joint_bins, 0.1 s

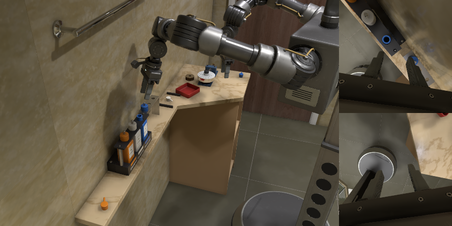R joints 108 4 -107 103 -71 14 -35, 467 -29 1012, 0 0 -100, 69 -72 0, 52. L joints 115 34 -126 84 -75 6 13, 615 404 1043, 16 24 -96, 83 -55 0, 48. Torso joints 768. Base. Camera -192 1318 1743, 50 -67 -55, -80 -60 0

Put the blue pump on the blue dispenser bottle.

128 128 128 127 128 128 128 121 121 118 127 122 133 118 128 111 128 128 128 128
